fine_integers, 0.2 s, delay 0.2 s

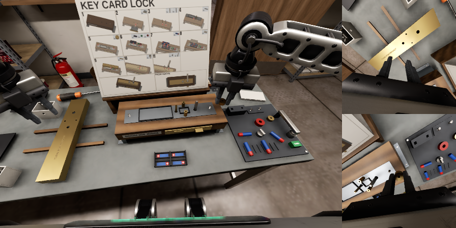R 417 -181 139, 0 0 -100, -17 -99 0, 23. L 362 369 149, 0 0 -100, 71 -71 0, 36. Base. Head -1 53. Camera 114 -2 468, 60 -1 -80, -2 -100 0
41716,-18145,13931,31293,-2658,23,2289,36191,36947,14870,29008,11978,2,3642,0,0,0,-223,9221

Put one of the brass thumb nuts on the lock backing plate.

41084,-8476,16447,31315,-2662,12,0,36196,36960,14871,28999,11977,4,3643,-15,-3,3,-229,9218
